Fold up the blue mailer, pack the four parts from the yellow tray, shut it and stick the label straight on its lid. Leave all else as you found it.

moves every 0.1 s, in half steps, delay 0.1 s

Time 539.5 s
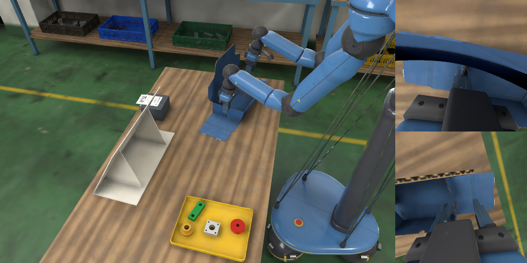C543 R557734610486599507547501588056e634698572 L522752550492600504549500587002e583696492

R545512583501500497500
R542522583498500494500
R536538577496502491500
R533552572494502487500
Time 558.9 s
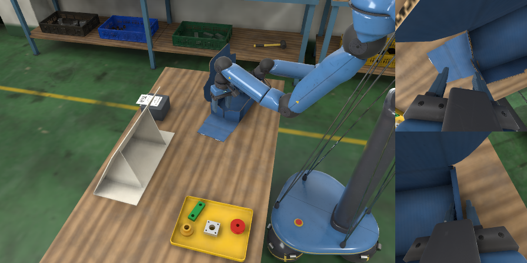C543 R548757602458584536549488586025e648703561 L514736535497600502588502547058e578695489

L454510437501468502500
L454516440500468500497
R498532504 L455526441500468500500
R498530504 L455538446499468498500
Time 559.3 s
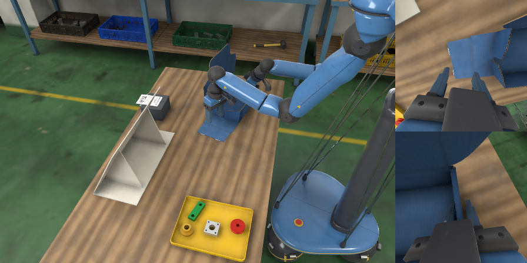C543 R548757602458584536549488586025e648703561 L505738521495600503574502567055e576696483

R498528504 L455548448498468494500
R497526502 L454552451497468492500
L459548455495470493500
R497524502 L475532474498482497500
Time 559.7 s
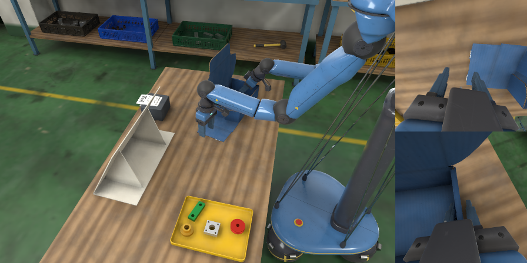C543 R548757603458584536549487586025e649703560 L496748509499600501555500583055e571695480

hold
hold
hold
hold
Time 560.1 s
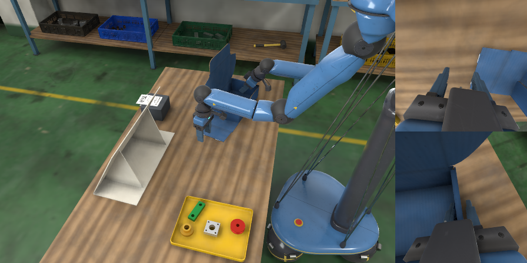C543 R548756603458583536549487586025e649703560 L495750506500600500551500586055e569694479

R497526502
L495504503
L492506506
hold
L494506502
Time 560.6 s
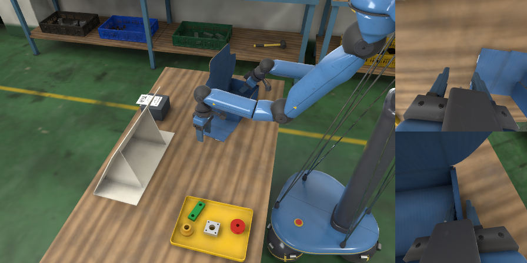C543 R548756603458583536549487586025e649703560 L494750507500600500551500586055e569693479

hold
hold
L496522501
L494542499499498498500
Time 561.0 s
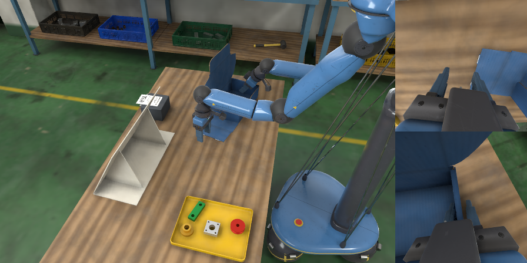C543 R548756603458583536549487586025e649703560 L494751507500600500551500586055e569693479

L496550498
L496544501
L502528511
L506508520
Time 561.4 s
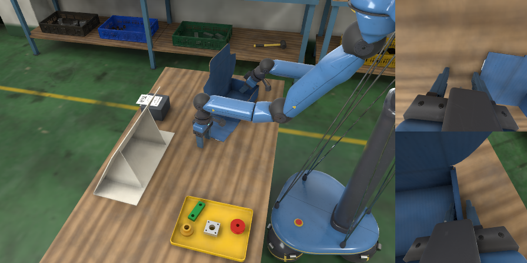C543 R548756603458583536549487586025e649703560 L494760506501600500550500586055e568693479

L504494517
L501482509502500499503
L503470512507500495503
L508462522513500491500
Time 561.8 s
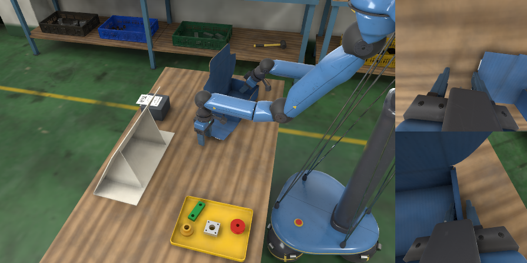C543 R548756603458583536549487586025e649703560 L495757508500600500550500586054e569693480

L513464530524500486500
L518474536529500482500
L521496541520500486500
L522520543
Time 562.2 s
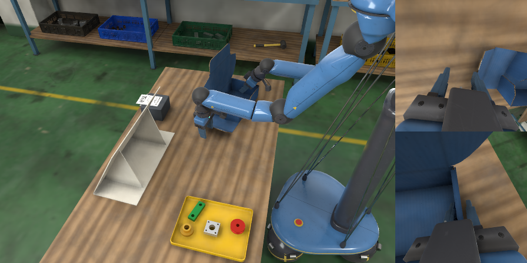C543 R548756603458583536549487586025e649703560 L498749513509598516549481585053e568693478

L521540544492500503500
L515540536479500512500
L511542524476500514500
L509552516475500513500
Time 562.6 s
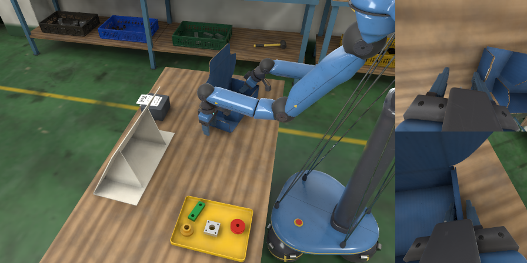C543 R548756603458583536549487586025e649703560 L502754521505599509550489586056e570694482

L500526514484500509500
L501508512
L501498509503498498500
L501492509511500495500
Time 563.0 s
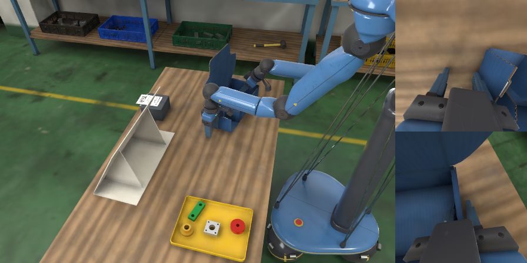C543 R548756603458583536549487586025e649703560 L504759523501600500550499586056e573694485

L500488510520500491500
L502486513530498487500
L504482517534498486500
L505480521535498488500
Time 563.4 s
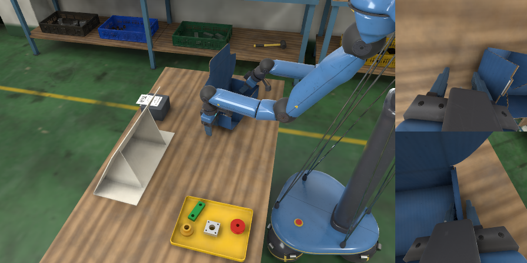C543 R548756603458583536549487586025e649703560 L504756524507598517549481585055e572695482

L507480524536498490500
L509480528538496491500
L510480529538494491500
L510482532538492491500
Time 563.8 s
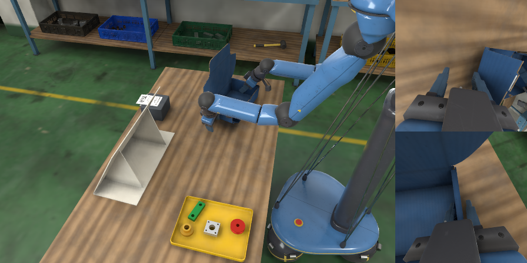C543 R548756603458583536549487586025e649703560 L506751528513589543545456578056e573696477

L511480534537490494500
L512476538535488498500
L517472542532484505500
L521474549528482510500
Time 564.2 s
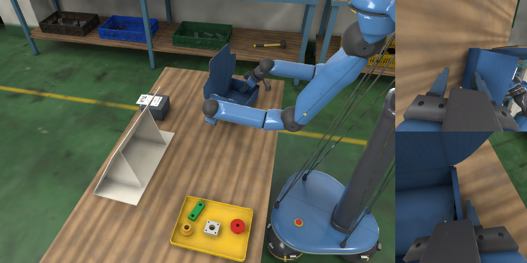C543 R548756603458583536549487586025e649703560 L510746536510574566538436566056e578699474

L526478555517480515500
L523482555508482519500
L514490534502488513500
hold
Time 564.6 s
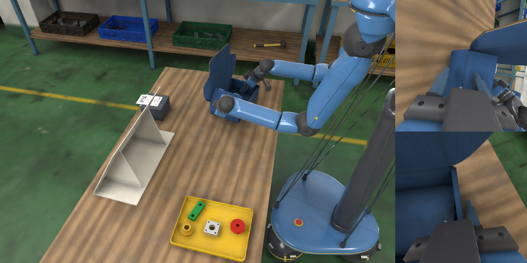C543 R548756603458583536549487586025e649703560 L515740546492566574538433564056e592703471

L495504503
hold
hold
L504506519494496512500
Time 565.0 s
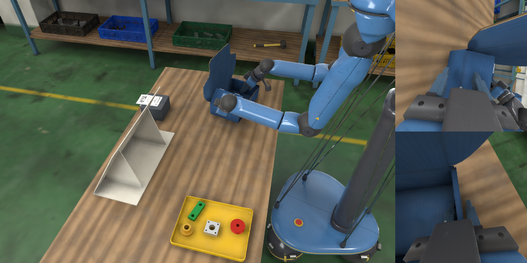C543 R548756603458583536549487586025e649703560 L515740547491566574537433565057e594703471

L510506536486492522500
L513508537481492525500
L510510529480494524500
L505516518476498521500
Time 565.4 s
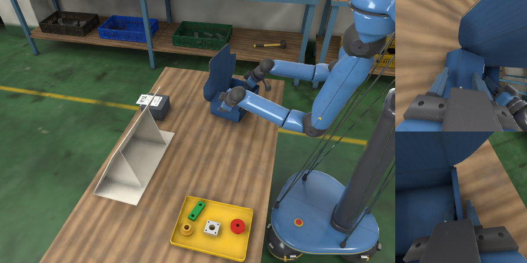C543 R548756603458583536549487586025e649703560 L518741553476571566543447573057e598704471

L501518512472500519500
L498518508472500516500
L499522506472500516500
L499526506471500518500
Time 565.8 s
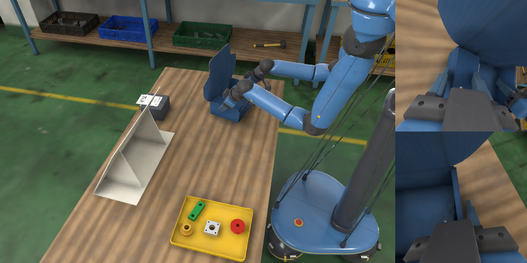C543 R548756603458583536549487586025e649703560 L519744555465579551549469582057e600704473

L496526505471500518500
L496530505470500516500
L496534505473498514491
L498538504484500509500
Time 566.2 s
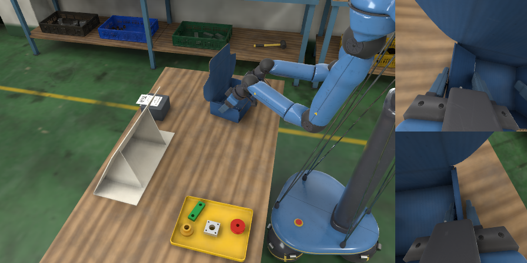C543 R548756603458583536549487586025e649703560 L519749555454583532551495586057e599704477

L496538501495500503469
R498518504 L491526494
R498514504 L487514485499500498460
R497512502 L484506480496500501490
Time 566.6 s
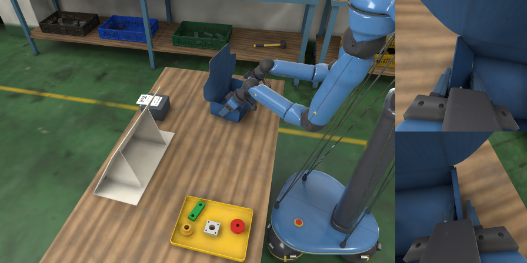C543 R548756603458583536549487586025e649703560 L519754554452583528551500586041e599704478

L484506480492500506490
L489506488492500506490
L491504494495500503490
L492504496498498501490
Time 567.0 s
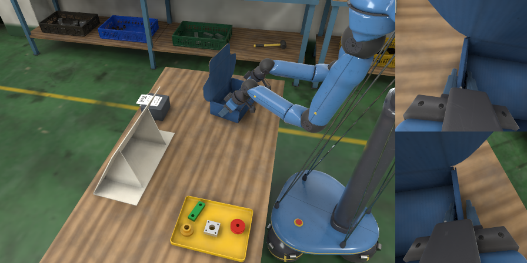C543 R548756603458583537550487586025e649703560 L517755551451583526552504586021e599704477

L492504496498498501490
hold
hold
L495502496498500501491
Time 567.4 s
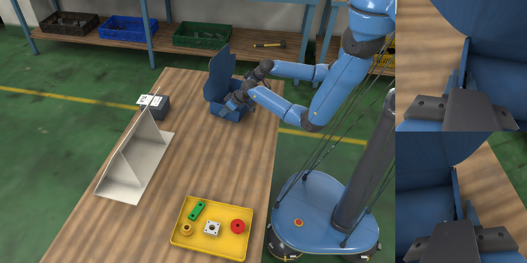C543 R548756603458583538550487585025e649703560 L517755551451583526551504586017e599704477

R499514503501500502500 L495502496497500502491
L493504497497500502492
R499514503 L494504499497498502492
hold
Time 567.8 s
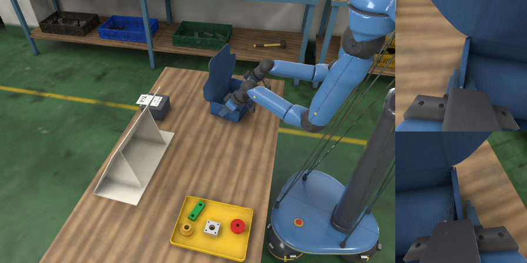C543 R548756603458583537550487586025e649703560 L517755551451583526551503586015e599704477

hold
hold
hold
hold
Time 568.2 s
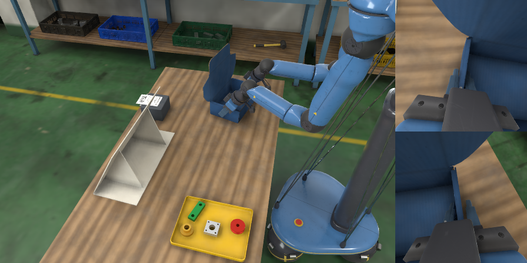C543 R548756602458583537550487586025e649703560 L516755550451583526551503586014e599704477

hold
hold
hold
hold
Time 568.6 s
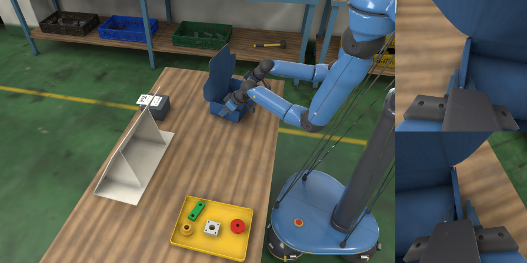C543 R548756603458583537550487585025e649703560 L516755550451583526551503586013e599704477

hold
hold
L496514501
L497524499
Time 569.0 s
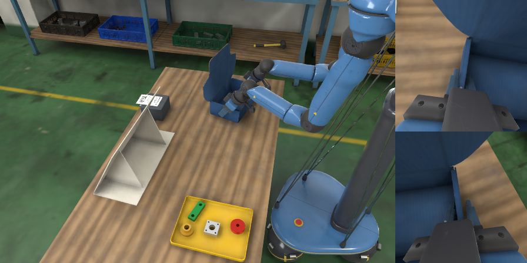C543 R548756603458583537550487585025e649703560 L516755550451583526551503586013e599704477

L497534499
L497544499497500502515
L498544497495500503504
L498544497
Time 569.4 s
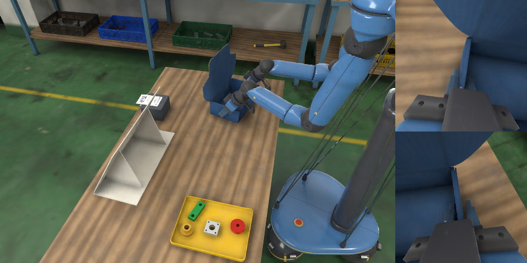C543 R548756602458583537550487585025e648703560 L516756551451583527552503586013e599703477

hold
hold
L496534498496498508504
L494534499492498510507
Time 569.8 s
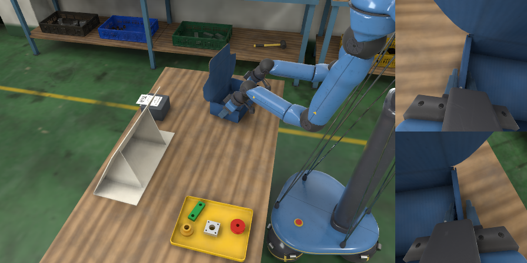C543 R548756603458583537550487585025e648703560 L516757550452584524552505585018e598703478

L494534499492498510500
R499512503499500503505 L496530501495498511505
R497502499490500510500 L498508504509498503500
R495492496480502516500 L500488510523498494500
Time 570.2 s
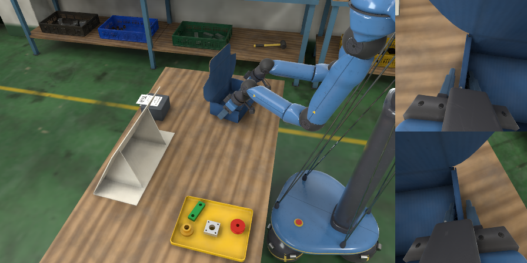C543 R548756602458583536550489586025e648703560 L516757550450584521552510585030e598703479

R494490499485502513500 L497484507518498498500
L499490503
R502496499499498503500
L502498499
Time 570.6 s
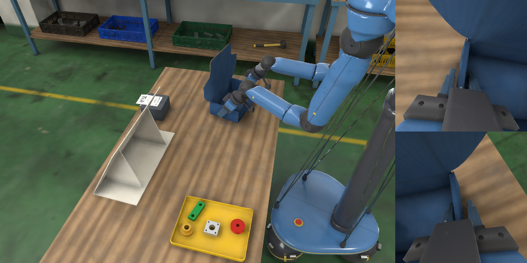C543 R547755602452583528551500586030e651704561 L516755551453584528552500586030e599704476

hold
hold
hold
hold
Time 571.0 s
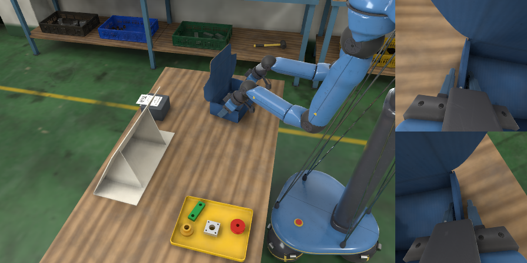C543 R547755602452583528551500586030e651704561 L516755551452583528551500586030e599704476

hold
hold
hold
R502500499 L502500499
R503498498 L503498498
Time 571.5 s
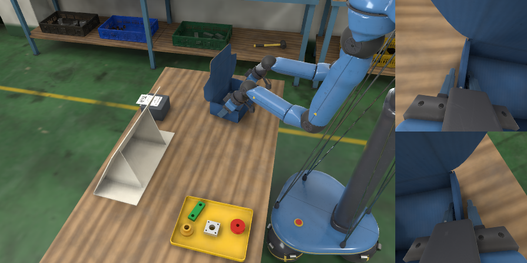C543 R547755602452583528551500586030e651704561 L516755551452583528551500586030e599704476

L503498498
hold
hold
hold
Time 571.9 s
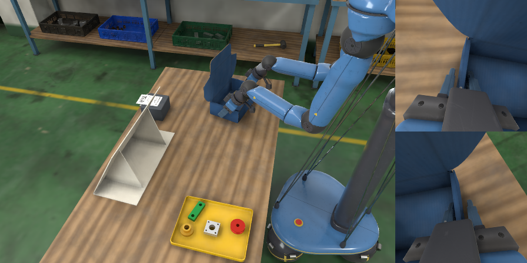C543 R547754602452583528551500586030e652704560 L517754550452583528551500586030e600704476

R497500499500500500496 L499500498502498499496
R496500498 L497498499
R496498498501502502500
R499498496501502502496 L501498497
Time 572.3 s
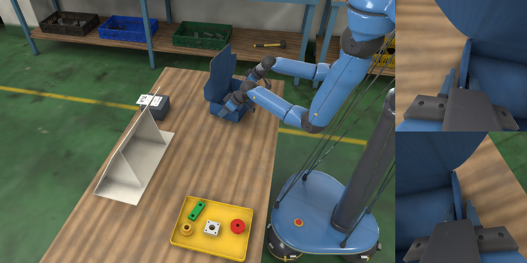C543 R547754602452583528551500586026e651704561 L516754550452583529551499586030e600704476

R512500479 L512500479501500502500
R526500460500500500496 L526500460501500502496
R533498453 L533500453
R532498454500500500512 L533498456500500500508
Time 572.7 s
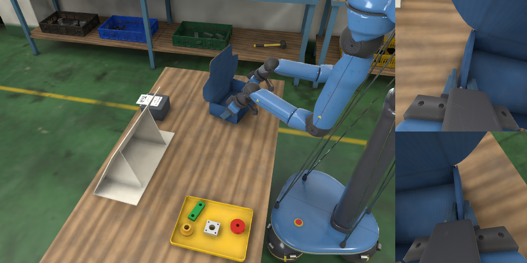C543 R550754596452583529552500586018e655704559 L520754545452583529551499586022e603705472

R518500473 L520500472
R504502492
R498502501
hold
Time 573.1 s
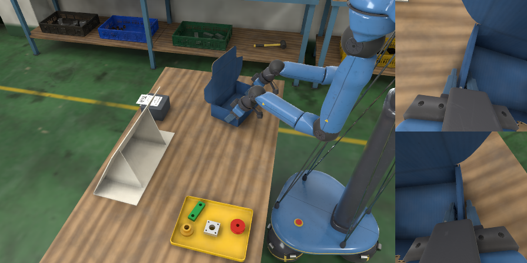C543 R554754591452583529552500586030e660705557 L524754540452583529551499586022e608705466

hold
hold
hold
R502492499499500498500 L502494499499500498500
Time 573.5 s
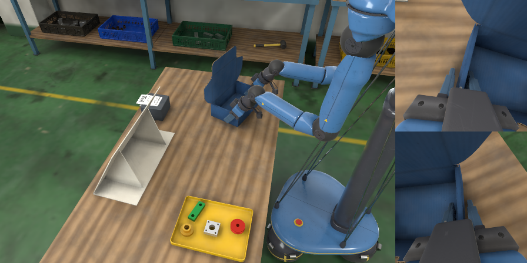C543 R554754591452583529552500586030e660705557 L523754540452583529551499586030e608705466

R508464494495500489500 L509464496493500490500
R516432491489500481500 L516432491489500481500
R518416488487500477500 L519416489487500477500
R519420489487500477500 L520420486485500479500
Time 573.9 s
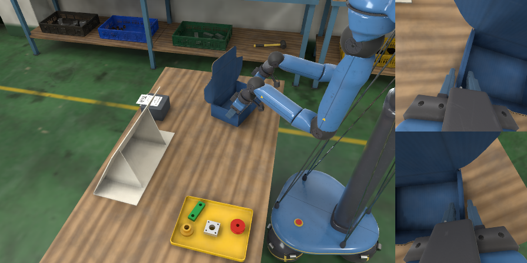C543 R556744590460588525552500586030e658705557 L526744539460588524551499586030e606705468

R514450493490500485500 L513450491490500485500
R505484497 L503482498
hold
hold
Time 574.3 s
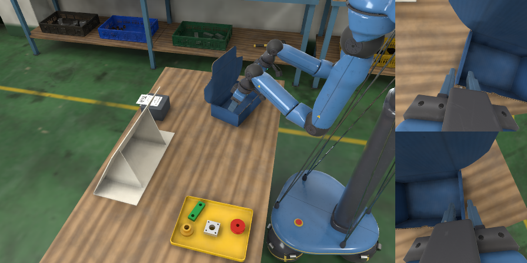C543 R558735588467592519552500586030e652704559 L528735538468593519551500586030e602705473

R512498514500502500505 L495484467500498500506
R522496529501502502512 L486470434499498498513
R530496537501502502500 L483478412499496498500
R536496541503504501517 L481492402498494497514
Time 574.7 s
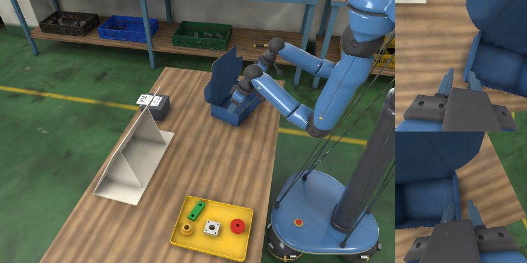C543 R561735593467592520552500585039e653704559 L526732528468593519550499587042e603705471

R538496544503506501500 L479500398498494497500
R536496546501504502506 L477502399499494498508
R535496544501504502500 L479502398499494498500
R533496545501504502507 L479500398498494497507
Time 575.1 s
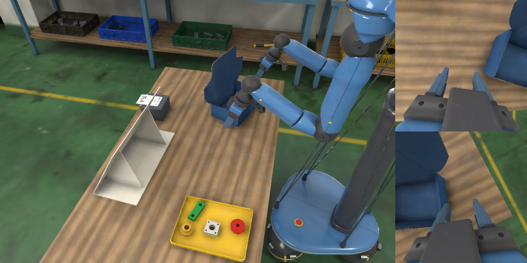C543 R569734602467592522555500583054e658705559 L522732506469594517546499589058e607705465

R536496546501504502500 L479502398496496498500
R536496546503504501505 L479502398496494498506
R533496541503504501500 L480502397496494498500
R530496537501504502503 L483500398498494497503
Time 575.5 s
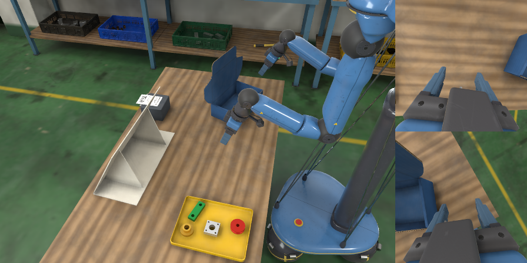C543 R577733612466591524557500582066e661705559 L518732483471595515542499591071e609705464

R525498529501504502500 L488502397498494497500
R517498522 L495502397496494498500
R509498513 L502502394496494498500
L506500396498494497500
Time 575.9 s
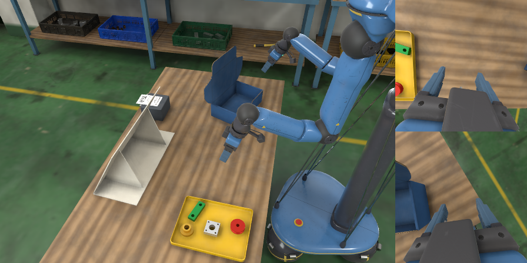C543 R581733618466591525559500581069e663705559 L516732461472595513539499592074e607705463

L508500395498494497500
L508502395496494498500
L509502397496494498500
L511500396498494497500
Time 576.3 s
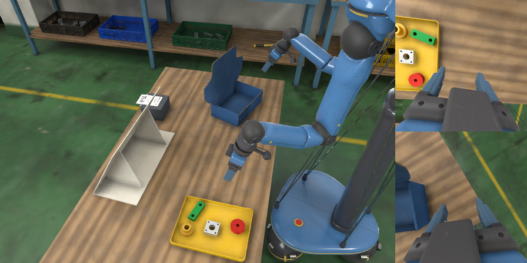C543 R582733618466591525559500581069e663705559 L518732438474596511535499594074e604705461

L511502396498494497500
L509502397498494497500
L509502397498496497500
L509508399496496498500
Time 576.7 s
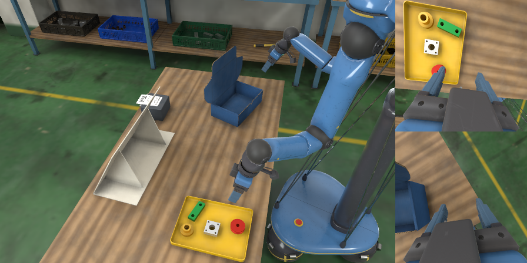C543 R582733619466591525559500581069e663705559 L521733415475596509531499595074e598704454

L507534422496496498500
L505556448498496497500
L502542474
L500514493
